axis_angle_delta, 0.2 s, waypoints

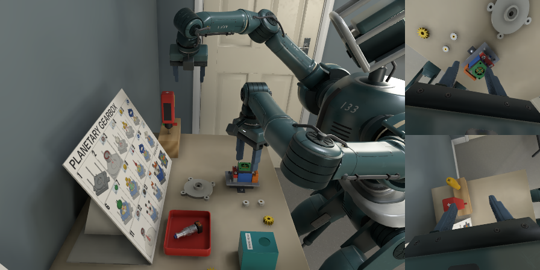R 526 -198 285, -5 -50 -87, -100 8 1, 70. L 366 22 101, 0 0 -100, 45 -89 0, 56. Base. Camera 577 743 576, -9 -88 -47, -100 9 3

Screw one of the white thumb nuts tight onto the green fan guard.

left position: 0.2 1.9 0.1; rotation: 0.00 0.00 1.00 26.0
